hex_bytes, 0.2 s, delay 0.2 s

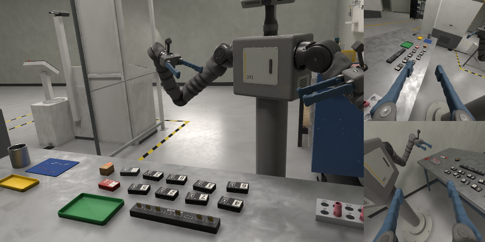R 23 162 1298, 62 36 -70, -76 3 -65, 124. L 351 198 821, -93 31 18, 17 -6 98, 66. Camera 475, -2 29 96, 100 7 0

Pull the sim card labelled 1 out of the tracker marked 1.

8008008008008008000007F4682A868237B0807F39
